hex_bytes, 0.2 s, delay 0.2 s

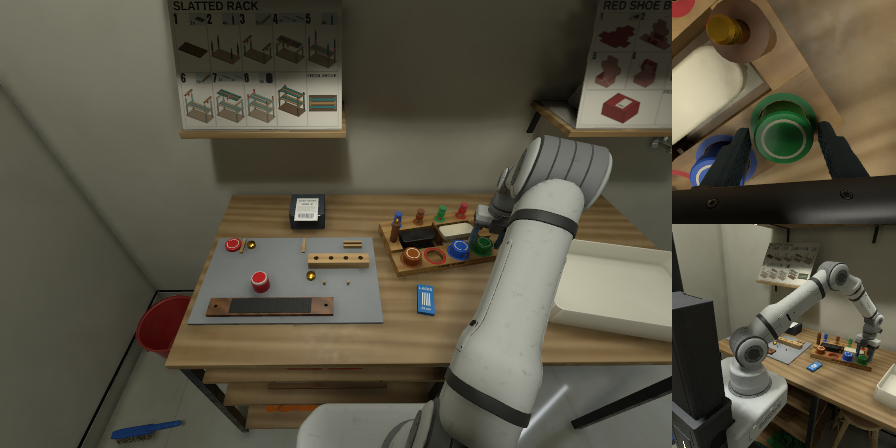R 461 669 614, 0 100 0, 94 0 -33, 61. Base. Head 0 44. Camera 733, 0 69 72, 100 0 0

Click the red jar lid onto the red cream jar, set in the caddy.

70C7927238007FD796722800800800800800
